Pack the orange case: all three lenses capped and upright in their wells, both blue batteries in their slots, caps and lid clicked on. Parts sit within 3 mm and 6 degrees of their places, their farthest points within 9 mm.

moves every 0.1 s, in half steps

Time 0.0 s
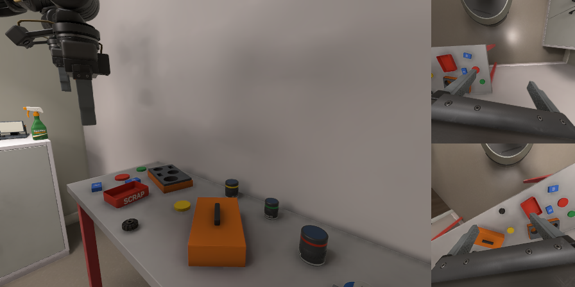C513 R436513349500600500447500585110e438433289 L365497438500600500448500585110e307417456

hold
B503500505
B509500517
B519501534
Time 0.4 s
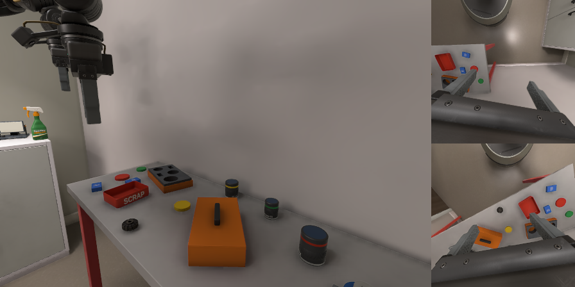C513 R437513353500600500445500583110e439433293 L363496440500600500445499584110e306417457

R501502507 L499504506 B528501549
B535502560
B538502567
R499500502 B540503571
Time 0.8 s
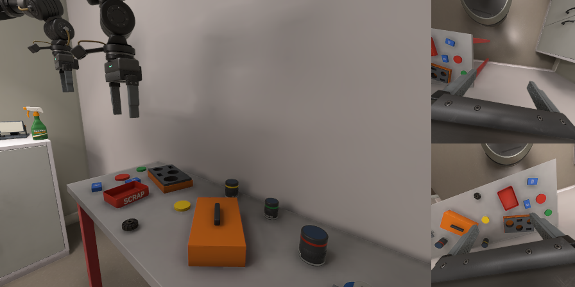C513 R439513387500600500431500572110e452433324 L351497459499600500431500572110e293418464

L496498498 B539502568
B536502563
B530502552
L501498498 B522501540
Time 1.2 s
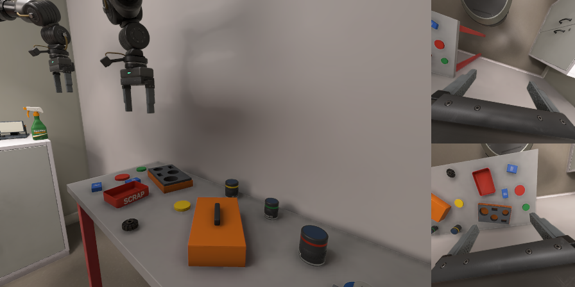C513 R435513419500600499419500559110e459433361 L336497474500600500419500559110e277418469

B513501522
R500496491 L501496494
R502496490 L503496493
hold
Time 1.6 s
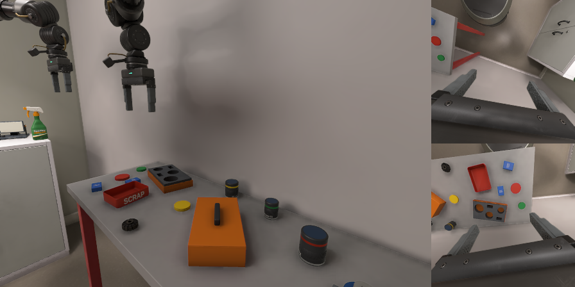C513 R435513422500600500418500557110e460433368 L334497475500600500418500557110e274417470

hold
hold
hold
hold
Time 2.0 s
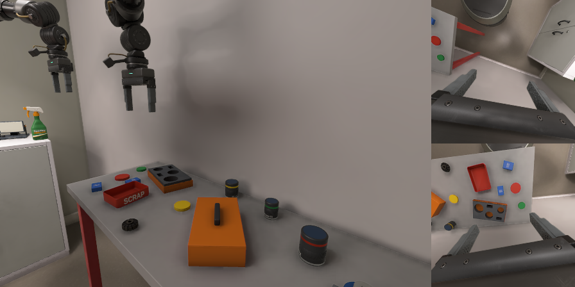C513 R435513422500600500418500557110e460433368 L334497476500600500418500557110e274417469

hold
hold
hold
hold
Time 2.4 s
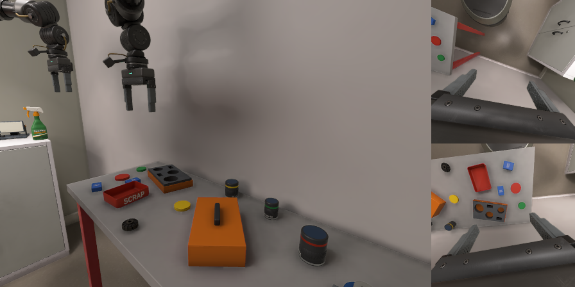C513 R435513422500600500418500557110e460433368 L334497475500600500418500557110e274417469

R494506495504494502460 B500500500
R484514486509488504460e517500477
R469530472518476508460e533506458
R453544459527464512460e550524439
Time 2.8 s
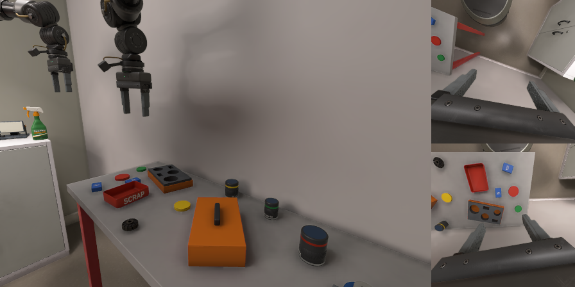C513 R431517419496600508412493547073e463433364 L334497475500600500418500557110e274417469

R437560445535452514466e563558430
R429568439543444513500e567588425
R425574437549442509500
R426576440552444506500
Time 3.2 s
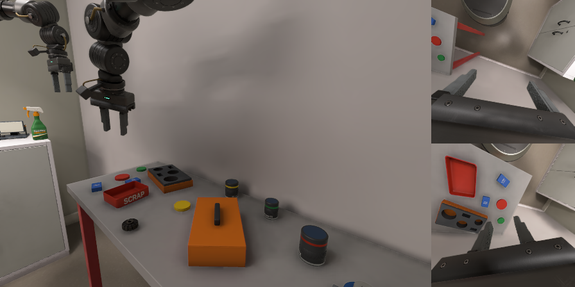C513 R417530407482593532403479508046e475448351 L335497475500600500418500557110e274417470

R434584448556446503500
R443590456555450501500
R461592469552456497500
R473588481549462494500
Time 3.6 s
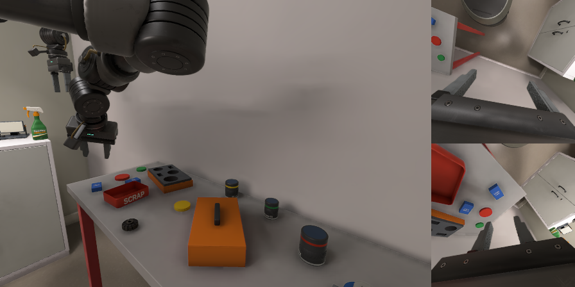C513 R407547400468578554406483469046e481478332 L335497475500600500418500557110e274417470

R485586489546468490500
R492576494542474491500
R498564499535480492500
R501542503522488495500
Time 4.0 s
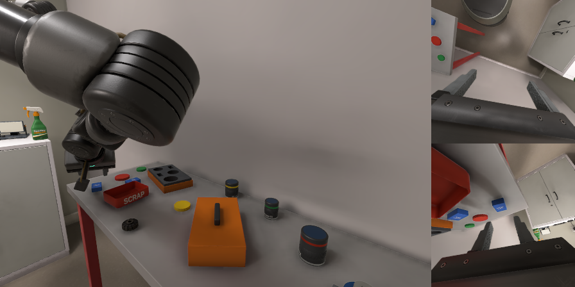C513 R405561399462564566412498452046e477500311 L334497475500600500418500557110e274417470

R501524503
R499510502503498499500
hold
hold
hold
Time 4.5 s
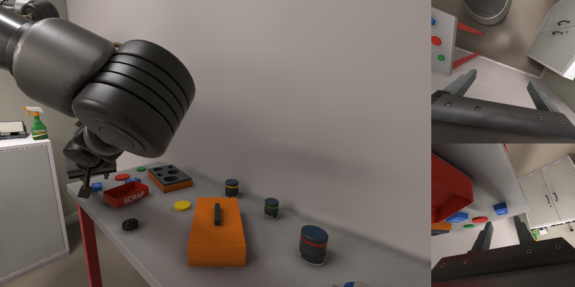C513 R405563399462563567413500450046e476502309 L334497475500600500418500557110e274417470

R500514500e499504502
R500528500e497510503
R498536499
R500534500
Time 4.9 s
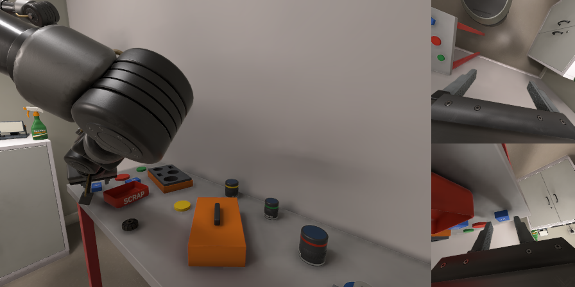C513 R405568399461563567413500450046e475504309 L334497475500600500418500557110e274417469

R501526498
R501516498502500501476
hold
R500502500
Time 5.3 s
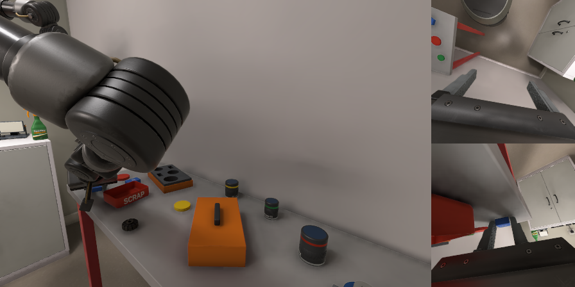C513 R405571399461562568413500450028e474507308 L334497475500600500418500557110e274417469

hold
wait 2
R500500500498500499493
R500494500498500499504
R502486501499500497500
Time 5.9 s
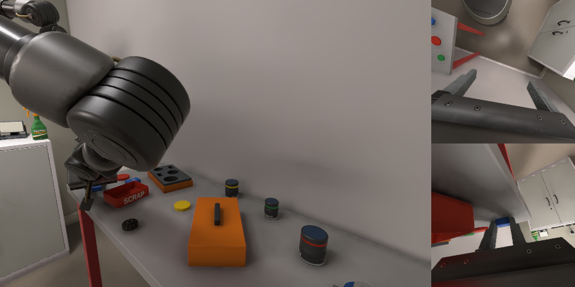C513 R405570399461563567413500450027e474506309 L334497475500600500418500557110e274417469

R505472502502496486500
R509460504504490471500
R521454507506482452500
R532454512507476437500
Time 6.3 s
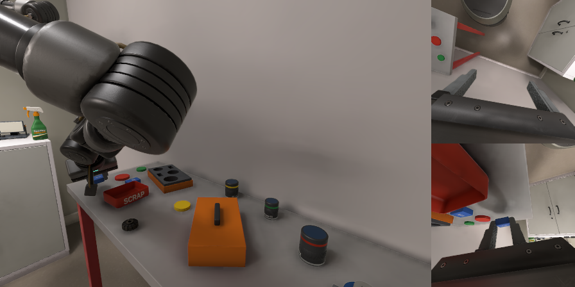C513 R408563400471569567420521444027e476502311 L334497475500600500418500557110e274417469

R543462516504472429500
R549470518500470428500e517444583
R554476521498468428500e512432598
R558480522492466430500e505424610
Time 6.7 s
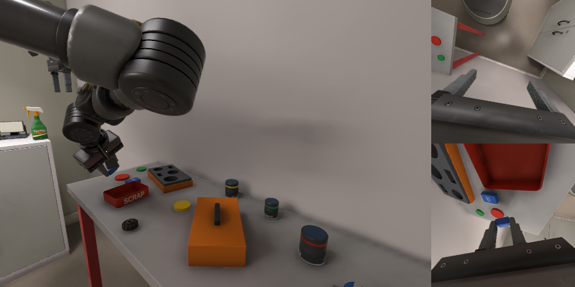C513 R417557403492577563452553430027e479492325 L334497475500600500418500557110e274417469

R561484521488466431500e493420622
R563488522485466432500e480418625
R563490520481466432500
R565490521477466435500
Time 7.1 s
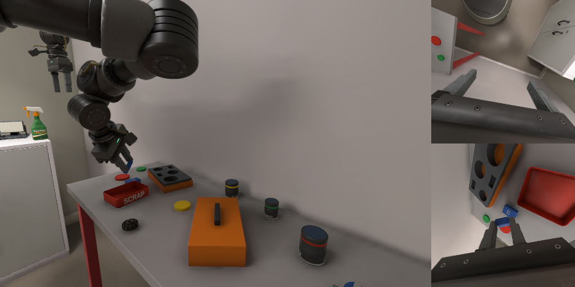C513 R429554407514582556495557418027e477477347 L334497475500600500418500557110e274417469

R565490521473466435500e448418624
R565492521469464438500e439416615
R563492520465464438500e429414608 Le500500500
R564494518461466440500e429432593
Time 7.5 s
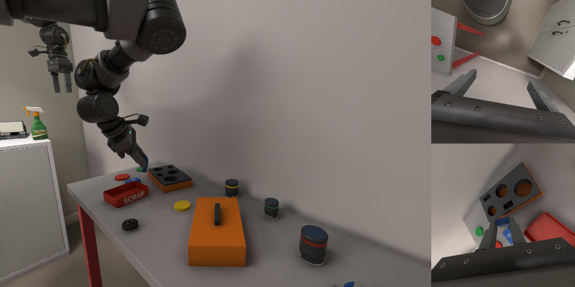C513 R441553411536581545536533413027e467462368 L334497475500600500418500557110e274418469

R558494518461468447500e427438583
R553504513462472454500e437468566
R535506510475482469500e456486544
R516510503487492485500
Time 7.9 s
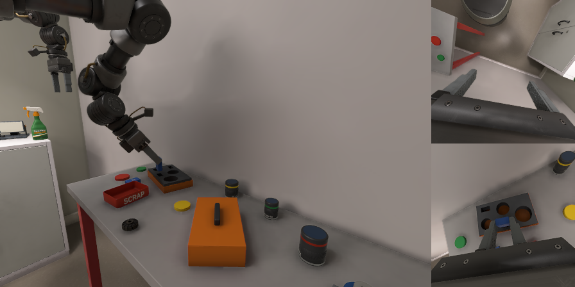C513 R450553414551578535555502416027e455454381 L334497475500600500418500557110e274417469

R504510500495498496500
hold
hold
hold
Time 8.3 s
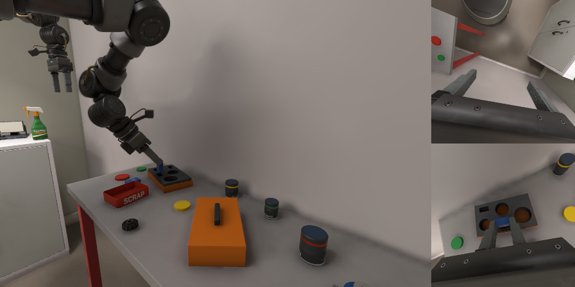C513 R450554414552578534555500417027e455455382 L334497475500600500418500557110e274417469

R497500497492500512500
R495500496486498522500
R496494498484498526500
R497492501486498522500
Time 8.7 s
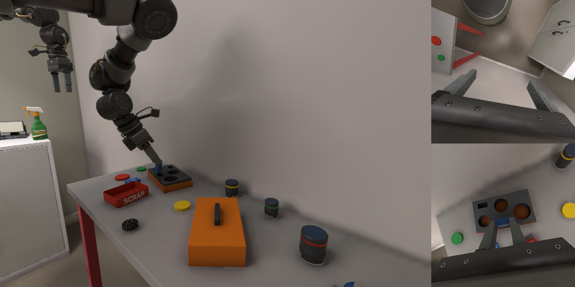C513 R450554413541587528556500417027e460453375 L335497475500600500418500557110e274417469

R497492501492498514500
R497496501497500507500
hold
hold
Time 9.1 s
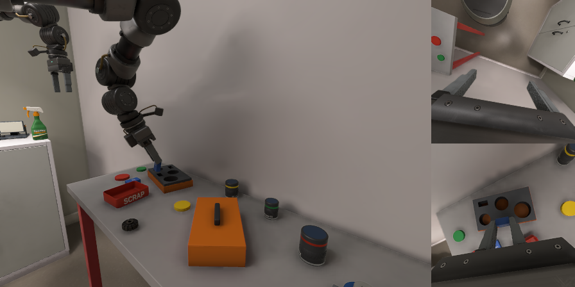C513 R449553413537589525556500417027e463451372 L334497475500600500418500557110e274417469

hold
R503510499
R503520499
R503524499
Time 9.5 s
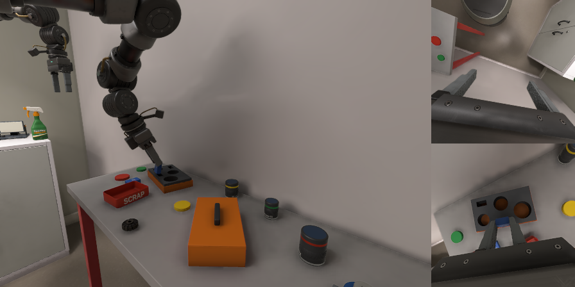C513 R450556413537589525556500417027e463453372 L334497475500600500418500557110e274417469

R502522501e505528498
R500522500e505530498
R499524497e509538495
R499530497
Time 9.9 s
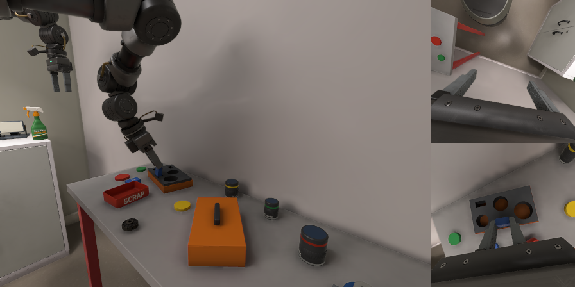C513 R450557414539588526556500417027e464457372 L334497475500600500418500557110e274417470

R499538497
R499542497
R504504502499500502500
hold
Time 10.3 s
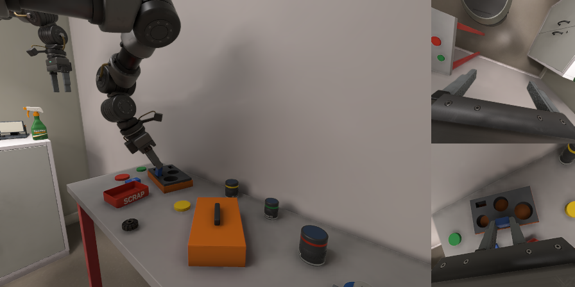C513 R450558414540588527556500417027e464459372 L334497475500600500418500557110e274417470

hold
hold
hold
R498496499502500496500
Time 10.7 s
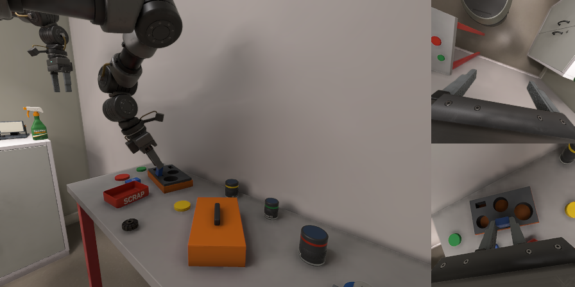C513 R450558414539588527556500417027e464458371 L334497475500600500418500557110e274417470

R498490499503500493500
R498488499508500486500
R497488497512500479500
R495492498514498478500e450498556
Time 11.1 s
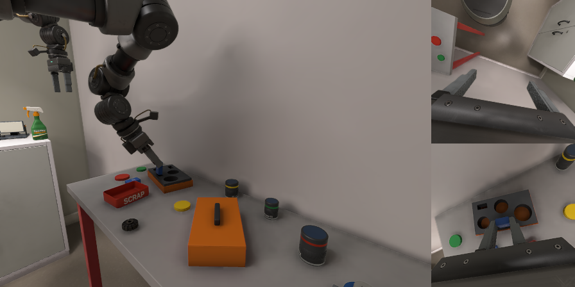C513 R450556413548582532556500417027e461458375 L334497475500600500418500557110e274417470

R496496498514498480500e443490557
hold
R500500500502500495500
R501498498
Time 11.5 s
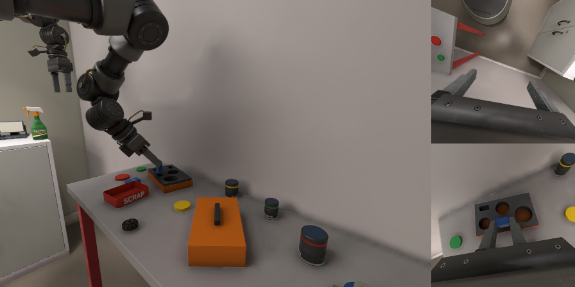C513 R450555414553577536556500417027e454457383 L334497475500600500418500557110e274417470

hold
hold
R500504500500502500500
R501508503
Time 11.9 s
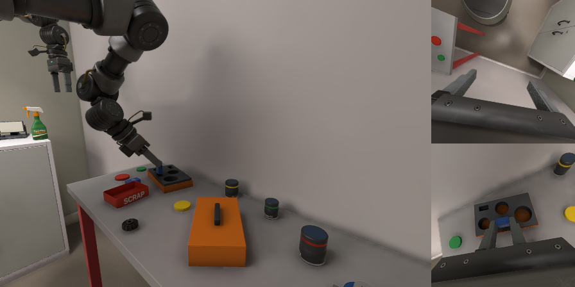C513 R450556413554577536556500417027e453457383 L334497475500600500418500557110e274417470

R502514501
R500518500502500501500
R500522500
R500524500
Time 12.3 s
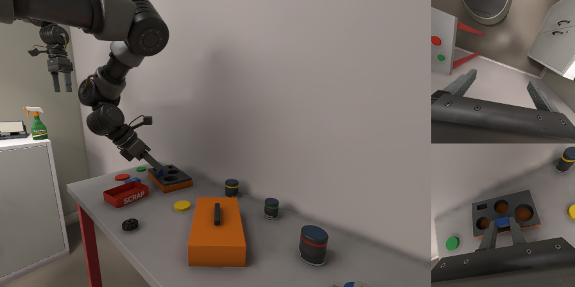C513 R450560414553577536556500417027e453460383 L334497475500600500418500557110e274417470

R500524500
R501520498
R499516497
R498510499
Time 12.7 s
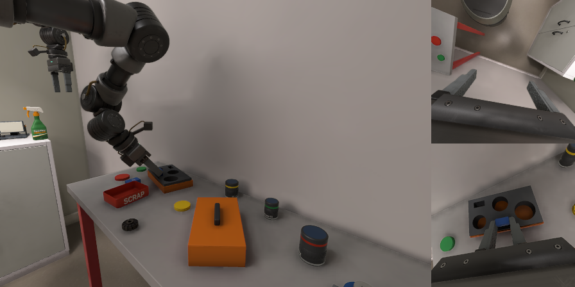C513 R450563413553576536556501417027e454464383 L334497475500600500418500557110e274417470

R500504500
hold
hold
R500500500500500500510
R500500500500500500509
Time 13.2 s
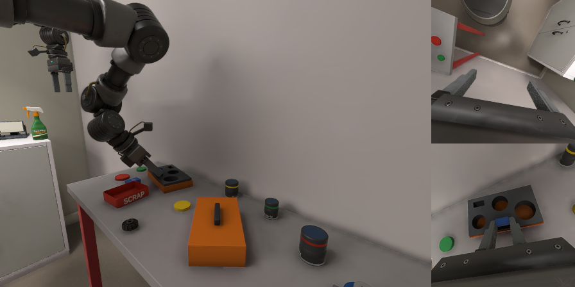C513 R450564413553577536556500417033e454465383 L334497475500600500418500557110e274417470

hold
hold
R500496500
R500490500
R504472495499500502500
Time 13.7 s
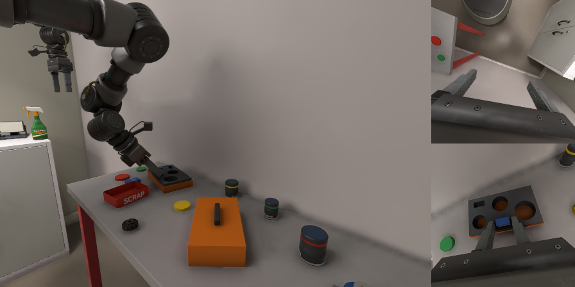C513 R450563414553577536556500417036e454464383 L334497475500600500418500557110e274417470

R509448489500502504500
R534440469499508511527e549436446
R566452442501516518500e587440392
R593472417500520524500e619468332
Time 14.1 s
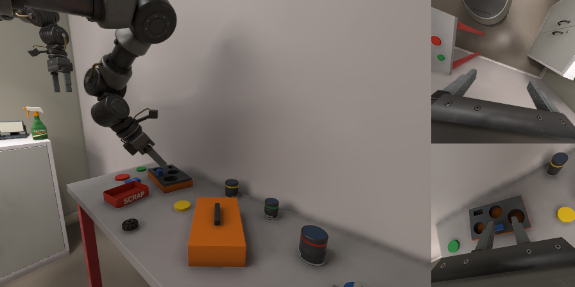C513 R456553408550580533551504414039e463454373 L334497476500600500418500557110e274417470

R604490407500522529500e625512284
R607498406500522529500e601534274
R609502402498524528500
R608500404497524525500
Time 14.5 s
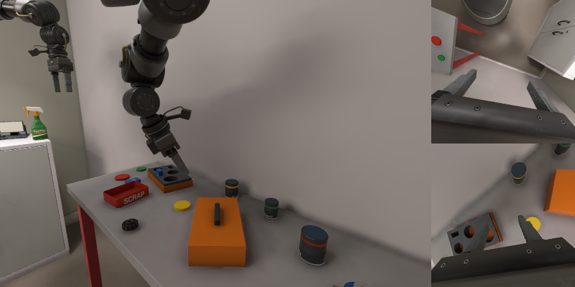C513 R477552390539588526536512407063e482457332 L335497475500600500418500557110e274417470

R604500407497524525500
R604500407495524524500
R607500406496524523500
R608502404494524522500
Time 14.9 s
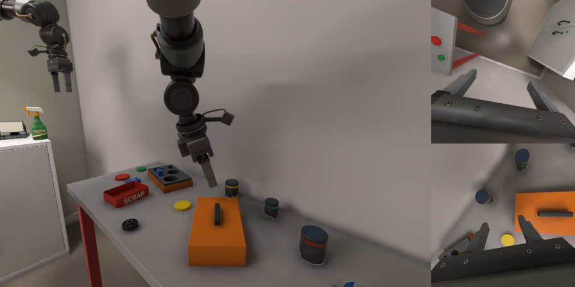C513 R497552371527594518518514403063e484459304 L334497475500600500418500557110e274417470

R605502405494526522500
R605500405492526523500
R605498405490526522500
R607500406490526522500
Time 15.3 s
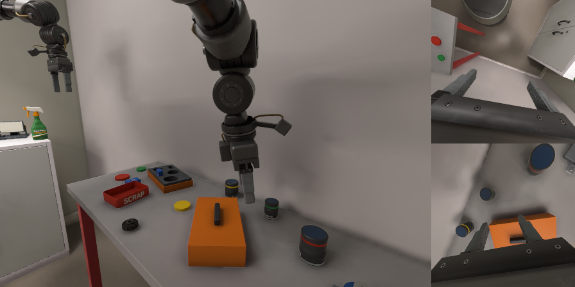C513 R518552353515598510500511401063e482460295 L334497475500600500418500557110e274417470

R607502406489528519500
R600506412490526517500
R588510419489524515500
R567512440491518511500
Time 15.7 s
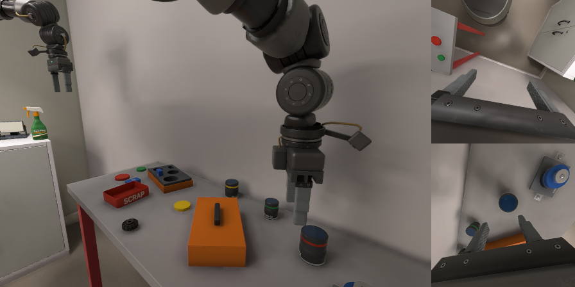C513 R537553335502600503481504402063e484462306 L335497475500600500418500557110e274417470

R539514467493510506500
R516512490
hold
hold
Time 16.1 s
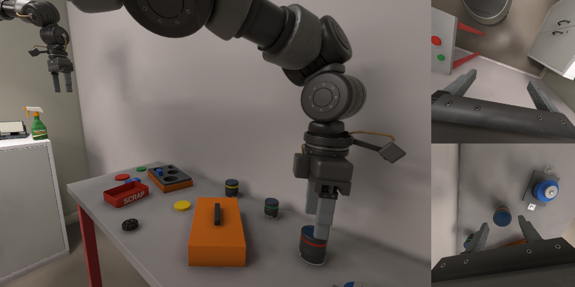C513 R542556331499600500477500403063e484467316 L335497475500600500418500557110e274417470

hold
hold
hold
hold
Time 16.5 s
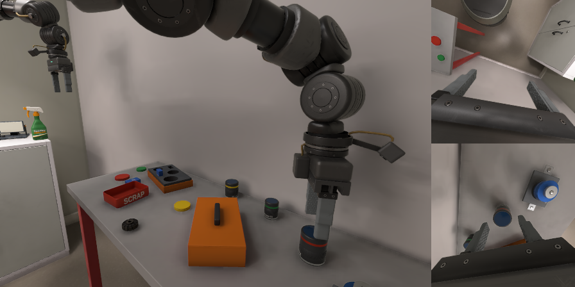C513 R542556331500600500477500403063e484467316 L335497475500600500418500557110e274417470

R501516503
R501534503
R501544503
R502540501
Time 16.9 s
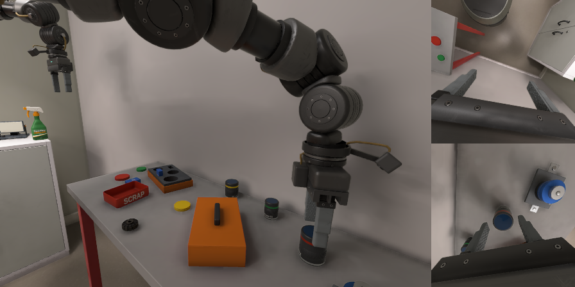C513 R542561331500600500477500403063e484471318 L334497475500600500418500557110e274417470

R502530501
R500520500500500500476
hold
hold
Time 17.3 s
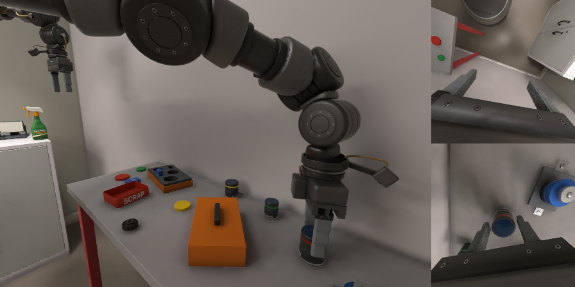C513 R542565331499600500477500403050e483475321 L334497475500600500418500557110e274417470

hold
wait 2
R500498500500500500493
R500492500
R499482502500502500504
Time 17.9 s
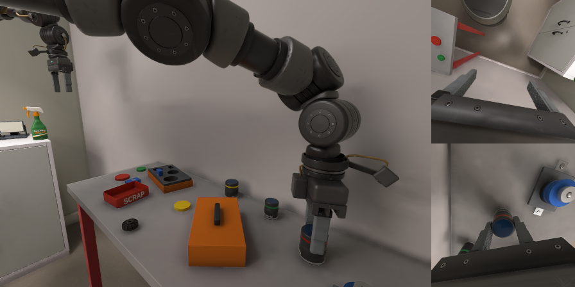C513 R542565331499600500477500403044e483474321 L335497475500600500418500557110e274417470

R490456507500508500500
R476434520500518500500
R446428546500532500500
R418440573500540500500
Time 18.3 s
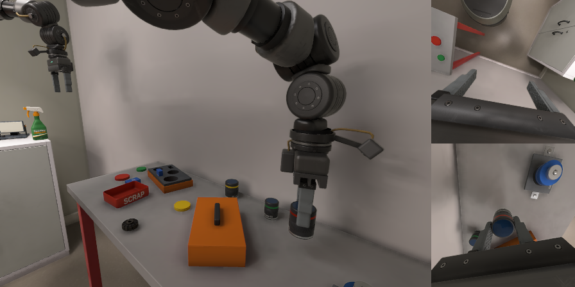C513 R536554337500600500462500407044e484466313 L335497475500600500418500557110e274417470

R401460591500544500500e498468457
R396478598500546500500e500480485
R393490599501548503500e500482509
R389494599501548503500e502486525
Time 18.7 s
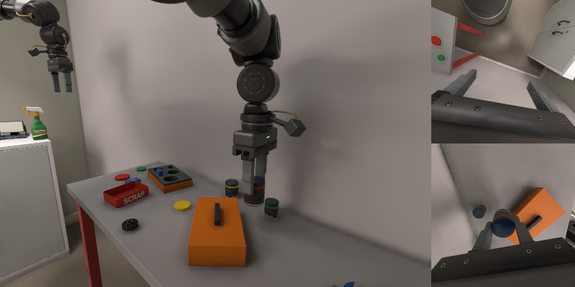C513 R516549356500600500436500423044e484461308 L335497475500600500418500557110e274417470

R390494597501546503500e499488541
R390494597499546502500e499484559
R391496598499548502500e498486567
R392492600500548500500e494480581
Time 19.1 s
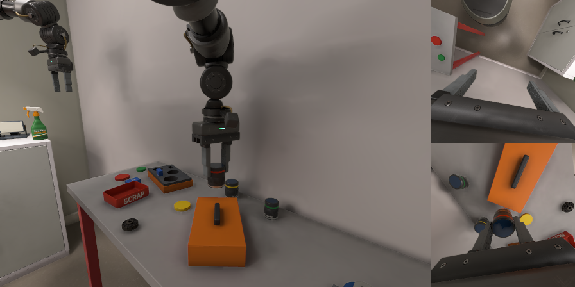C513 R495548375500600500415500447044e484458318 L335497475500600500418500557110e274417470

R392496596499546502500e490486585
R391492598501546503500e485490590
R391494598501548503500e478488600
R392498596500546500500e471486608
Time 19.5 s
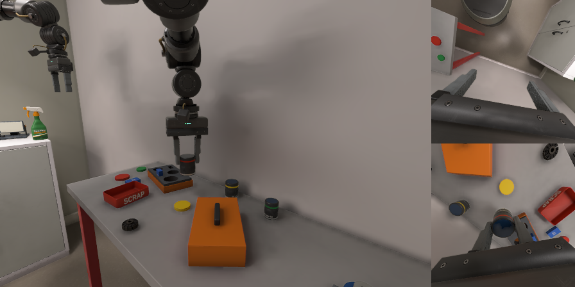C513 R475547394500600500403500476044e481456335 L335497475500600500418500557110e274417469

R406508585500542500500
R424520566500536500500
R455522541502524501500
R481518518
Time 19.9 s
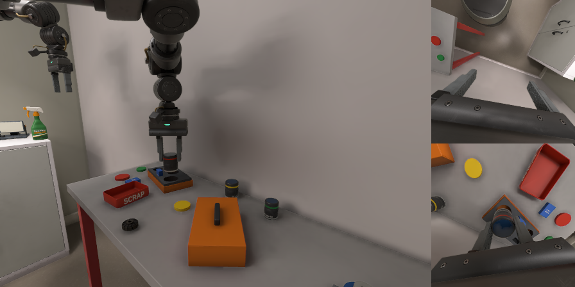C513 R462551406500600500400500496044e476457351 L334497476500600500418500557110e274417470

R497512501
R501502498500500500500
hold
hold
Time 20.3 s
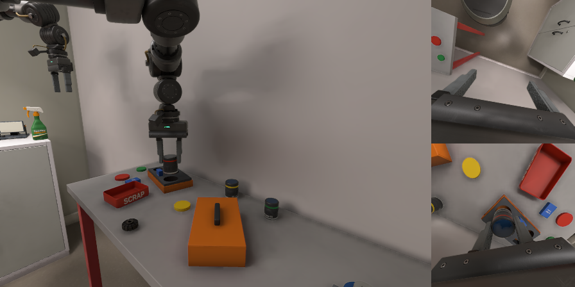C513 R462552406500600500400500497044e476458352 L334497475500600500418500557110e274417470

hold
R500518500
R500534500
R498538499500502500500
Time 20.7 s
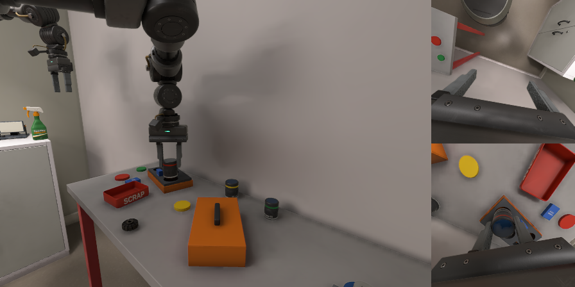C513 R462556406500600500400500497044e476460353 L334497475500600500418500557110e274417470

R500526500
R498522499
R500522500
R500520500
